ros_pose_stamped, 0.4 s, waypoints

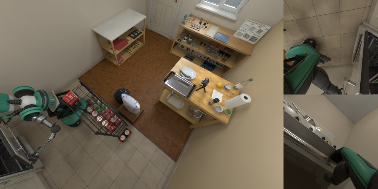R 647 -145 659, 90 18 -41, 40 7 91, 45, tips 15 15 124, 21 78 126, 4 72 125, -12 80 122, -28 80 109. L 435 507 676, 60 -79 -13, 28 6 96, 96, tips 15 12 123, 21 -102 125, 4 -106 125, -13 -107 122, -28 -105 102. Base. Camera -669 1280 2077, -30 -31 -90, -76 65 2
right_pose: {position: {x: 0.6474, y: -0.1453, z: 0.6594}, orientation: {x: 0.536, y: 0.645, z: 0.423, w: 0.343}}
right_gripper: {position: 0.0448}
right_thumb: {thumb_x: 0.0149, thumb_y: 0.0154, thumb_z: 0.1241}
right_index: {index_x: 0.0210, index_y: 0.0782, index_z: 0.1258}
right_middle: {middle_x: 0.0037, middle_y: 0.0722, middle_z: 0.1248}
right_ring: {ring_x: -0.0124, ring_y: 0.0797, ring_z: 0.1219}
right_little: {little_x: -0.0276, little_y: 0.0805, little_z: 0.1094}
left_pose: {position: {x: 0.4355, y: 0.5066, z: 0.6760}, orientation: {x: 0.674, y: 0.330, z: 0.124, w: 0.649}}
left_gripper: {position: 0.0960}
left_thumb: {thumb_x: 0.0149, thumb_y: 0.0124, thumb_z: 0.1227}
left_index: {index_x: 0.0207, index_y: -0.1017, index_z: 0.1255}
left_middle: {middle_x: 0.0041, middle_y: -0.1064, middle_z: 0.1253}
left_ring: {ring_x: -0.0129, ring_y: -0.1067, ring_z: 0.1217}
left_little: {little_x: -0.0285, little_y: -0.1046, little_z: 0.1020}
base: {forward: 0.0000, left: 0.0000, turn_left: 0.000}

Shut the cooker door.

right_pose: {position: {x: 0.7243, y: -0.1314, z: 0.7103}, orientation: {x: 0.548, y: 0.662, z: 0.394, w: 0.326}}
right_gripper: {position: 0.0555}
right_thumb: {thumb_x: 0.0150, thumb_y: 0.0157, thumb_z: 0.1241}
right_index: {index_x: 0.0211, index_y: 0.0791, index_z: 0.1259}
right_middle: {middle_x: 0.0037, middle_y: 0.0943, middle_z: 0.1260}
right_ring: {ring_x: -0.0124, ring_y: 0.0799, ring_z: 0.1218}
right_little: {little_x: -0.0277, little_y: 0.0802, little_z: 0.1093}
left_pose: {position: {x: 0.3996, y: 0.5164, z: 0.7456}, orientation: {x: 0.674, y: 0.328, z: 0.123, w: 0.650}}
left_thumb: {thumb_x: 0.0148, thumb_y: 0.0126, thumb_z: 0.1222}
left_index: {index_x: 0.0209, index_y: -0.1059, index_z: 0.1239}
left_middle: {middle_x: 0.0043, middle_y: -0.1072, middle_z: 0.1249}
left_ring: {ring_x: -0.0127, ring_y: -0.1061, ring_z: 0.1216}
left_little: {little_x: -0.0286, little_y: -0.1043, little_z: 0.1027}
base: {forward: 0.0000, left: -0.0001, turn_left: 0.000}
